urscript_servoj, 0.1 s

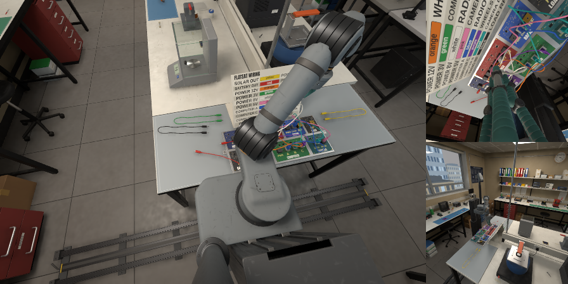R joints 3 52 37 86 -13 75 -66, 466 -300 1086, 4 17 -98, -24 -95 -18, 16. Torso joints 892. Base. Camera 3 158 1706, 46 -8 -89, -17 -98 0
servoj([0.0562, 0.9094, 0.6544, 1.5006, -0.2200, 1.3126, -1.1575])
rq_move(224)
set_torso([0.892])
set_base([0.000, 0.000, 0.0000])

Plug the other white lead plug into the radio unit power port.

servoj([-0.1004, 1.0027, 0.6172, 1.5776, -0.3625, 1.0727, -0.8532])
rq_move(235)
